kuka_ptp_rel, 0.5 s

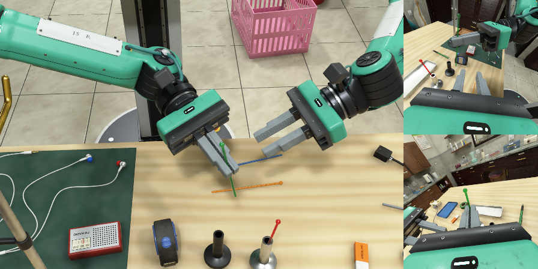R joints 88 18 -112 100 -4 -55 118, 695 79 202, 87 44 -24, 40 -90 -20, 2. L joints 61 53 -70 94 127 -47 -66, 630 158 175, 13 -88 -45, -99 -16 1, 26. Torso joints 654. Camera 1091 -23 711, -68 10 -73, 15 99 0

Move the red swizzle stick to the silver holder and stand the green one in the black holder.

R: PTP_REL {A1 2.92, A2 -1.82, A3 -4.81, A4 -6.42, A5 3.61, A6 4.26, A7 -6.86}
R: GRIP(0.3)
L: PTP_REL {A1 0.17, A2 0.17, A3 0.00, A4 0.31, A5 -0.04, A6 0.01, A7 0.30}
SET_torso({t1 -2.3})
